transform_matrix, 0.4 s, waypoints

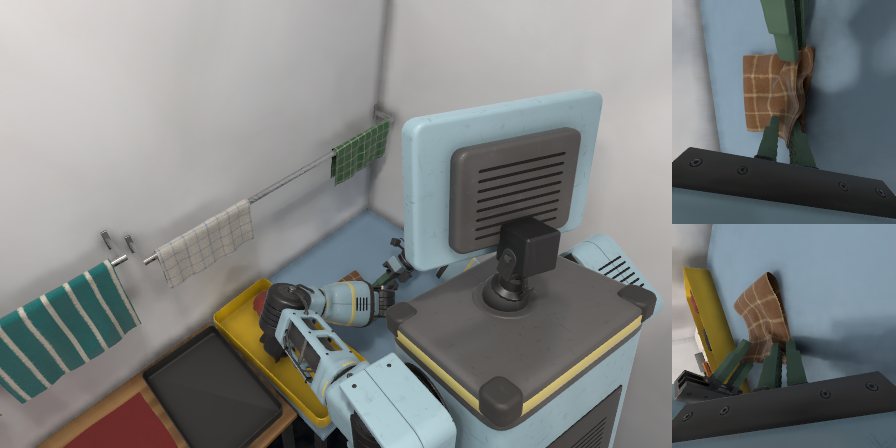R 502 -103 20, 14 72 -68, 11 -70 -71, 8. L 487 -9 24, 64 -4 -77, -77 5 -64, 14. Base. Camera -122 456 1099, 60 -39 -70, -52 -85 2
right matrix: 0.984 0.107 0.145 0.502 -0.030 -0.696 0.717 -0.103 0.177 -0.710 -0.682 0.020; gripper: 0.008
left matrix: -0.071 -0.765 0.640 0.487 -0.997 0.055 -0.045 -0.009 -0.001 -0.642 -0.767 0.024; gripper: 0.014
base: 0.000 0.000 0.000

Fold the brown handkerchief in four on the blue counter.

right matrix: 0.984 0.108 0.144 0.502 -0.028 -0.698 0.716 -0.102 0.178 -0.708 -0.684 0.023; gripper: 0.012
left matrix: -0.071 -0.765 0.640 0.489 -0.997 0.056 -0.044 -0.009 -0.002 -0.641 -0.767 0.029
